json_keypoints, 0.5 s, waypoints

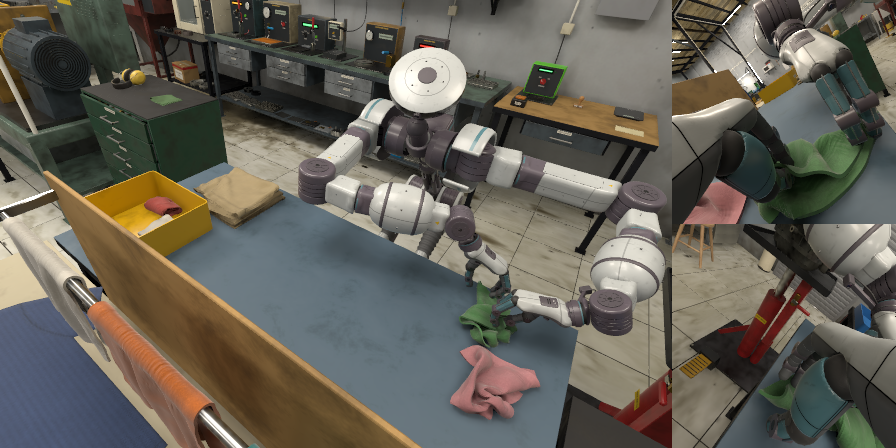R 410 412 26, -1 4 -100, -18 98 4, 51, tips 21 22 153, 30 94 155, 6 93 155. L 520 496 39, 14 -42 -90, -30 85 -44, 0, tips 22 -50 152, 30 -70 154, 7 -67 153. Base. Camera 1312 462 825, -65 -45 -61, -60 80 5
{"right": {"points": [411.3, 407.9, 146.1, 416.8, 377.2, 24.8, 403.9, 447.1, 27.4], "thumb": [21.5, 22.0, 153.4], "index": [29.7, 93.9, 154.8], "middle": [5.8, 93.3, 154.7]}, "left": {"points": [502.9, 545.9, 146.4, 516.9, 504.5, 34.2, 522.9, 487.5, 43.0], "thumb": [21.7, -49.9, 151.8], "index": [29.9, -69.5, 154.5], "middle": [6.5, -67.2, 152.8]}, "base": [0.0, 0.0, 0.000]}

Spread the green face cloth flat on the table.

{"right": {"points": [412.0, 405.9, 141.5, 416.8, 379.6, 20.3, 405.3, 441.9, 22.9], "thumb": [21.5, 26.6, 152.9], "index": [29.7, 88.9, 154.6], "middle": [5.8, 89.4, 154.3]}, "left": {"points": [502.9, 545.9, 146.3, 516.9, 504.5, 34.1, 522.9, 487.5, 42.9], "thumb": [24.9, -74.5, 141.5], "index": [29.1, -51.2, 147.1], "middle": [6.4, -62.2, 150.4]}, "base": [0.0, -0.1, 0.000]}
